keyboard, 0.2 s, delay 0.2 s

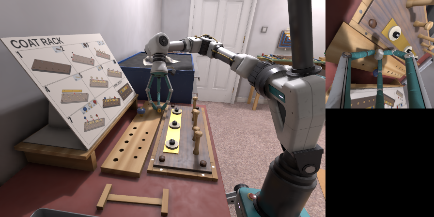R -7 320 696, 2 89 -46, 4 -46 -89, 26, tips 0 -22 199, 16 10 199, -15 9 199. Base. Camera 362, 1 42 91, 100 -3 0

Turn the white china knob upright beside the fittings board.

> r2 w1 x15 index 0 -1 -1
